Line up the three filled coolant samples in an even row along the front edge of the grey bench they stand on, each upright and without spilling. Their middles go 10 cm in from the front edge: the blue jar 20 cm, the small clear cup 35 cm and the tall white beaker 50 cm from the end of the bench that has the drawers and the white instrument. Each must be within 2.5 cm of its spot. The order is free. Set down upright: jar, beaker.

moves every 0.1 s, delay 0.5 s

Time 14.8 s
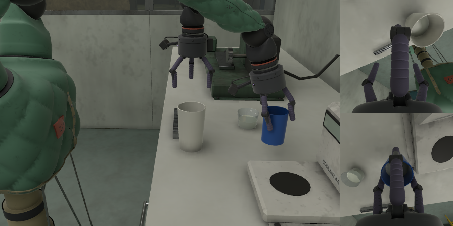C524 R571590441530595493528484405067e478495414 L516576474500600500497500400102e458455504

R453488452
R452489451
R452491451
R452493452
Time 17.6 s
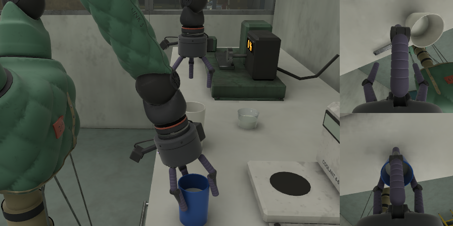C524 R512602379530595494528485405067e449470367 L516576474500600500497500400102e458455504

R498494501 L503501501500499500500
R496488501 L510504504500497500500
R491475502 L523511508500493500500
R486461503 L538519512500488500500
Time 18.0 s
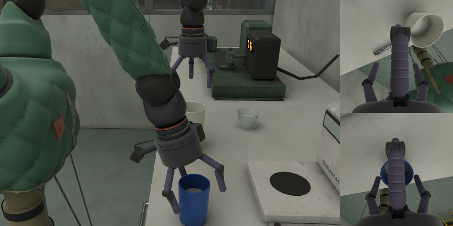C524 R512602379530595493528485405102e449471367 L516576474500600500497500400102e458455504

R480451504 L550525515500484500500
R473449505 L557528518500481500500
R471456504 L559529518500481499500
R473468503 L559529518500480499500
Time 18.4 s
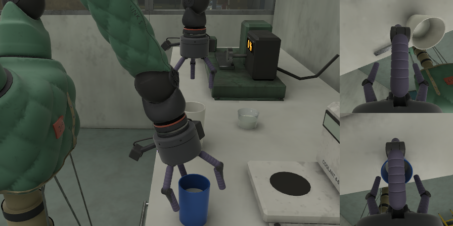C524 R511599379530595493528485405102e447468367 L519577475500600500500500400102e460458504

R481482501 L559529518501481499500
R489492501 L559529518501481499500
L552526516501484499500
L539519512500487499500
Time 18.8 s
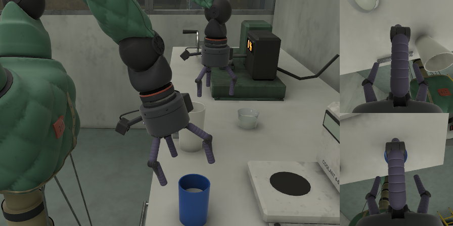C524 R504583380531595493528484405102e436454368 L538587480499600500521500402102e472473503

L524511508500492498500
hold
L503500501
hold
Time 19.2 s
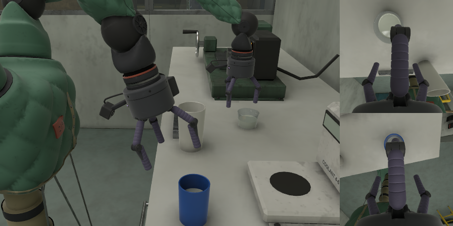C524 R499579380530595493528484405102e431450368 L558598486499600500542501409102e482495500

hold
hold
hold
hold
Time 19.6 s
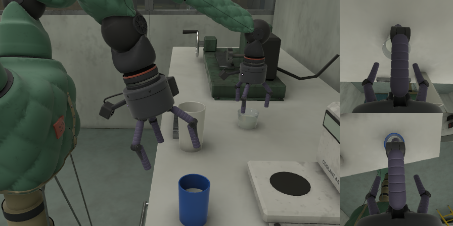C524 R499578381530595493528485405102e431450368 L565601488500600500548500412102e485504499

R499499501 L498498501
hold
L498498501
hold
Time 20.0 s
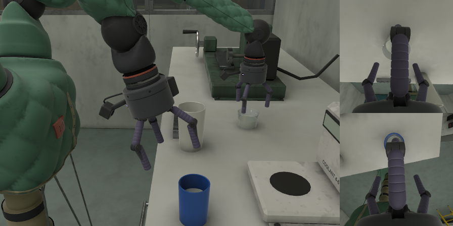C524 R499579381530595493528485405102e431450368 L565601488500600500548500412102e485504498

hold
L498504500500499500500
L498512500
L498520500
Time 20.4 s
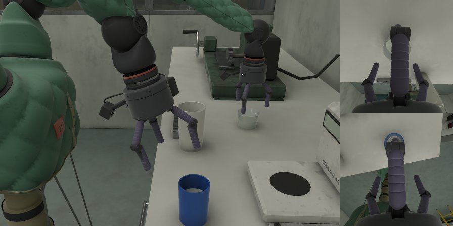C524 R499579381530595493528485405102e431450368 L565601489500600500548500412102e485504499

L498524500
L499521500
L498517500
L499509501
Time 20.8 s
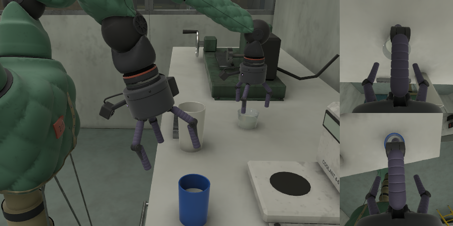C524 R499579381530595493528485405102e431450368 L565602488500600500549500413102e485505498

hold
hold
L498498500500500500460
L498499500500500500460
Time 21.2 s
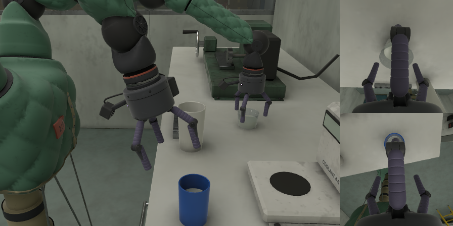C524 R499579381530595493528485405102e431450368 L565611488500600500549500413102e486512498

L498499500500500500460
hold
L498498500500500500461
hold
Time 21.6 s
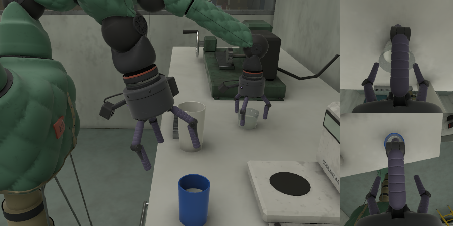C524 R499579381530595493528485405102e431450368 L565612488500600500549500413102e486513498

hold
hold
L498497500
L499493501
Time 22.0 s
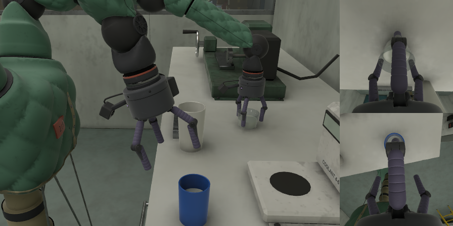C524 R499579381530595493528485405102e431450368 L565612488500600500549500413069e486513497

L499486501
L499475501
L498467500
L498467500
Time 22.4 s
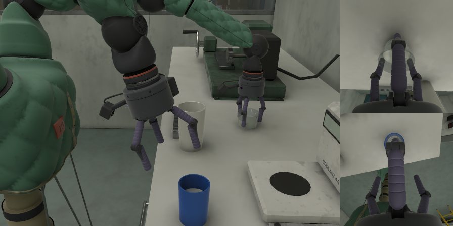C524 R499579381530595493528485405102e431450368 L565612488500600500549500413068e486513497

L498474500
hold
L499493500
hold
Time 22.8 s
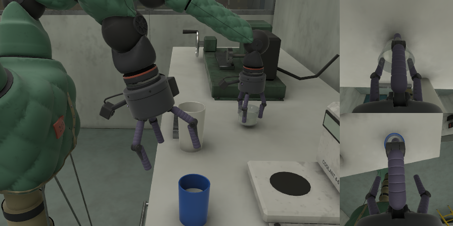C524 R499579381530595493528485405102e431450368 L565606488500600500549500413068e485508498

hold
hold
L496497495
L493496489
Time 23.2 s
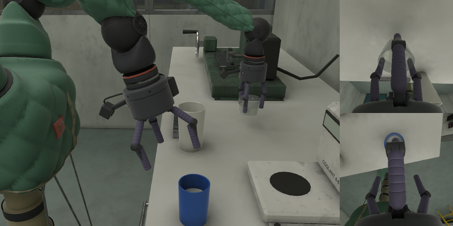C524 R499579381530595493528485405102e431450368 L565599488500600500549500413068e485503499

L489494476
L485492465
L480490453
L476489445
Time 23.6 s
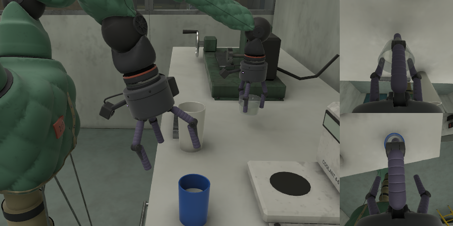C524 R499579381530595493528485405102e431450368 L565599488500600500549500413068e484503498

L473489440e496478473
L472489439
R499498501 L471490439
L471491440
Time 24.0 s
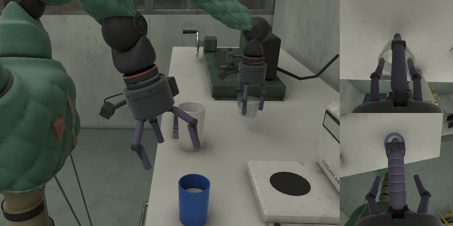C524 R499579381530595493528485405102e431450368 L560597477500600500549500413068e483497494

L469491441
L467491442
L464494443
L461496446
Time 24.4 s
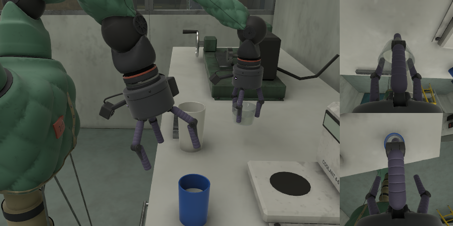C524 R499579381530595493528485405102e431450368 L552594456500600501549500413068e481489485

L458499453
L454504462
L451512473
L450521481
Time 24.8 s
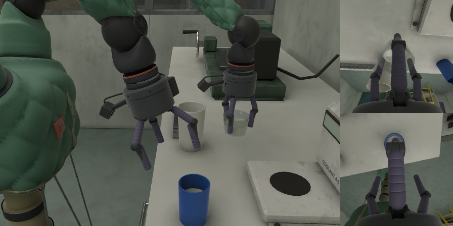C524 R499579381530595493528485405102e431450368 L541592435500600500549500413068e477484474

L457531488
L468536492
L481534497
L491527499
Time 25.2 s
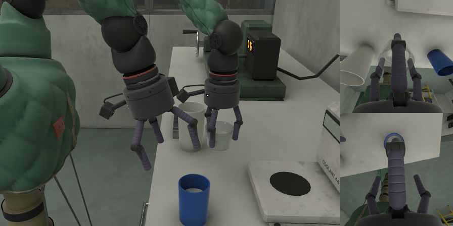C524 R499579380530595494528485405102e431450368 L526594420500600500549500413068e472479465

L497519501
L499512501
L498507501
L499502501
